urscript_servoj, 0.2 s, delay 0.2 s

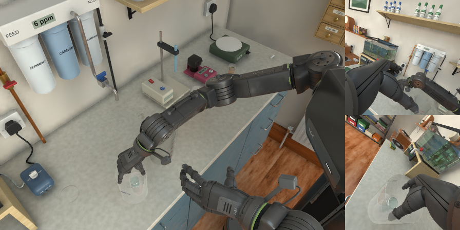R joints 65 15 -60 71 42 -66 27, 662 -22 180, 4 1 -100, 93 37 4, 45, tips 14 0 106, 13 78 107, 6 37 62, -8 34 55, -18 33 50. L joints 39 47 -12 134 68 -64 78, 463 107 432, 10 -89 -45, -99 -3 -16, 81, tips 13 10 103, 18 -89 104, 3 -89 105, -11 -90 102, -24 -88 86. Torso joints 817. Camera 550 381 923, -3 -66 -75, -100 5 0
servoj([1.1316, 0.2603, -1.0547, 1.2412, 0.7325, -1.1502, 0.4683]) # right
rq_move(114) # right
set_thumb([0.014, 0.000, 0.106]) # right
set_index([0.013, 0.078, 0.107]) # right
set_middle([0.006, 0.037, 0.062]) # right
set_ring([-0.008, 0.034, 0.055]) # right
set_little([-0.018, 0.033, 0.050]) # right
servoj([0.6763, 0.8122, -0.2095, 2.3349, 1.1954, -1.1113, 1.3562]) # left
rq_move(0) # left
set_thumb([0.013, 0.010, 0.103]) # left
set_index([0.018, -0.089, 0.104]) # left
set_middle([0.003, -0.089, 0.105]) # left
set_ring([-0.011, -0.090, 0.102]) # left
set_little([-0.024, -0.088, 0.086]) # left
set_torso([0.817])

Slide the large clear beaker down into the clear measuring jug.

servoj([1.2772, 0.5214, -1.0997, 1.5193, 0.8934, -1.2981, 0.6097]) # right
rq_move(2) # right
set_thumb([0.014, -0.036, 0.088]) # right
set_index([0.013, 0.115, 0.086]) # right
set_ring([-0.008, 0.034, 0.054]) # right
servoj([0.6773, 0.8125, -0.2097, 2.3356, 1.1948, -1.1125, 1.3576]) # left
